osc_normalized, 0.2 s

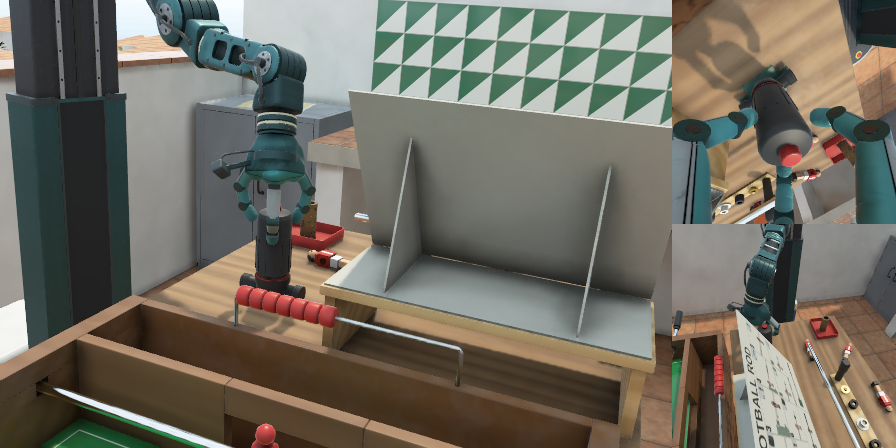R 591 -78 141, -20 22 -96, -63 72 29, 63, tips 0 -40 152, 35 20 152, -35 20 153. Camera 1301 -855 480, -57 76 -31, 79 61 6

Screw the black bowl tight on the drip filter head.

[0.000, 0.000, -0.003, 0.000, 0.000, 0.000, 0.34, 0.000, 0.049, 0.001, -0.041, -0.024, 0.001, 0.015, -0.009, 0.000]
